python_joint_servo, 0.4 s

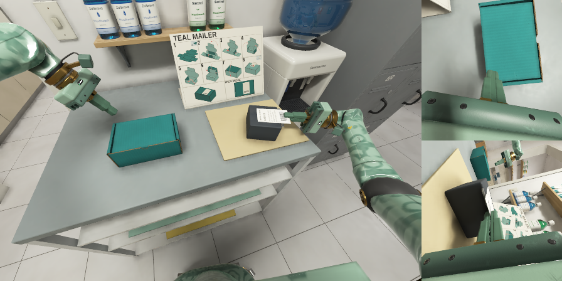R joints 45 37 0 54 160 -118 -138, 576 -348 86, 26 96 -2, 1 1 100, 0. L joints 107 46 -91 73 142 -94 -49, 619 251 144, 5 -44 -90, -97 18 -14, 0. Torso joints 226. Base. Head -8 50. Camera 193 -11 454, 64 -9 -77, -14 -99 0
right.servo_j([0.780, 0.650, 0.008, 0.944, 2.788, -2.058, -2.412])
right.gripper.move(0.000)
left.servo_j([1.865, 0.803, -1.587, 1.268, 2.486, -1.635, -0.862])
left.gripper.move(0.000)
torso.move(0.226)
base.move(0.000, 0.000, 0.000)
head.move(-0.139, 0.871)

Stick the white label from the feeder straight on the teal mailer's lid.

right.servo_j([0.810, 0.733, 0.019, 1.112, 2.697, -2.041, -2.231])
right.gripper.move(0.001)
left.servo_j([1.863, 0.801, -1.587, 1.262, 2.487, -1.635, -0.865])
head.move(-0.138, 0.871)
